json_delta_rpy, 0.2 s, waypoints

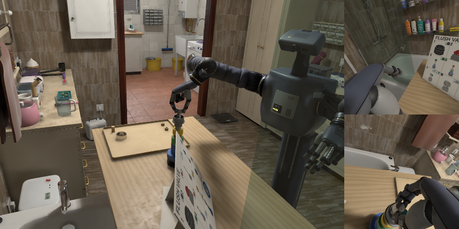R 597 -200 278, 13 15 -98, 73 -69 -1, 15, tips 15 32 124, 23 63 125, 6 60 125, -11 42 56, -22 42 51. L 529 341 292, 41 -26 -88, -83 -51 -23, 96, tips 15 13 123, 24 -105 124, 6 -106 125, -10 -40 66, -21 -39 59. Base. Camera 1275 635 727, -55 -73 -40, -81 59 4

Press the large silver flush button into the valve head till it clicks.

{"right": {"position": {"x": 0.2, "y": 0.0, "z": -2.1}, "rotation": {"roll": -0.1, "pitch": 0.2, "yaw": 0.0}, "grip": 0.00, "thumb": {"thumb_x": 0.3, "thumb_y": 11.8, "thumb_z": -2.9}, "index": {"index_x": -1.0, "index_y": -8.0, "index_z": -2.0}, "middle": {"middle_x": 0.0, "middle_y": -4.1, "middle_z": -1.0}, "ring": {"ring_x": -0.2, "ring_y": 0.3, "ring_z": -0.3}, "little": {"little_x": 0.7, "little_y": -0.8, "little_z": 0.8}}, "left": {"position": {"x": 0.5, "y": 0.1, "z": -0.3}, "thumb": {"thumb_x": -0.1, "thumb_y": 0.2, "thumb_z": 0.4}, "index": {"index_x": -0.1, "index_y": 0.0, "index_z": 0.5}, "ring": {"ring_x": -0.1, "ring_y": -0.2, "ring_z": -0.7}, "little": {"little_x": 0.3, "little_y": 0.0, "little_z": 0.1}}, "base": {"forward": 0.0, "left": -0.1, "turn_left": 0.0}}
